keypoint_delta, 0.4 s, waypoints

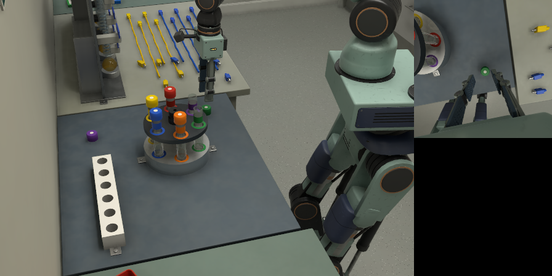R -7 768 1276, -5 100 -3, -28 1 96, 47. Camera 853, 0 59 80, 100 1 0

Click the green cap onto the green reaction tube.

R493554502510501506514500507
